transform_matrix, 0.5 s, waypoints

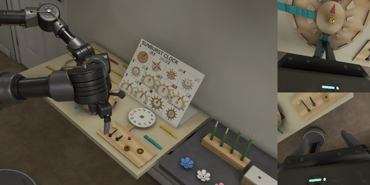R 461 -331 197, 0 0 -100, 0 -100 0, 110. L 535 -33 49, 0 1 -100, 27 -96 -1, 13. Base. Camera 29 -1175 1138, 45 63 -63, 85 -51 10
right matrix: 1.000 0.000 -0.002 0.461 0.000 -1.000 -0.001 -0.331 -0.002 0.001 -1.000 0.197; gripper: 0.110
left matrix: 0.962 0.273 -0.003 0.535 0.273 -0.962 0.006 -0.033 -0.001 -0.007 -1.000 0.049; gripper: 0.013
base: 0.000 0.000 0.000

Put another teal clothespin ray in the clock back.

left matrix: 0.962 0.273 -0.003 0.535 0.273 -0.962 0.005 -0.033 -0.002 -0.005 -1.000 0.049; gripper: 0.024
